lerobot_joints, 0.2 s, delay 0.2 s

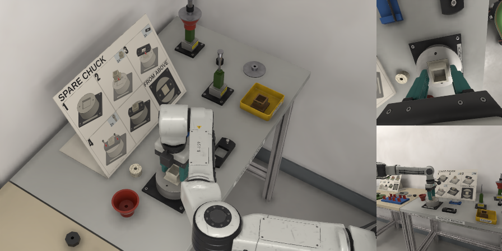R joints -3 92 97 90 88 83 31, 819 -342 73, 0 0 -100, -88 48 0, 50. Torso joints 349. Base. Camera 725 520 1320, 4 -64 -77, -100 -7 0
{"j1.pos": -2.6, "j2.pos": 91.6, "j3.pos": 96.9, "j4.pos": 90.2, "j5.pos": 88.3, "j6.pos": 83.2, "j7.pos": 31.1, "grip.pos": 53, "t1.pos": 348.9, "forward.pos": 0.0, "left.pos": 0.0, "turn_left.pos": 0.0}

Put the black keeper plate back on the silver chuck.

{"j1.pos": -2.1, "j2.pos": 93.3, "j3.pos": 95.5, "j4.pos": 90.8, "j5.pos": 86.6, "j6.pos": 84.5, "j7.pos": 30.1, "grip.pos": 53, "t1.pos": 348.9, "forward.pos": -0.1, "left.pos": 0.0, "turn_left.pos": 0.0}
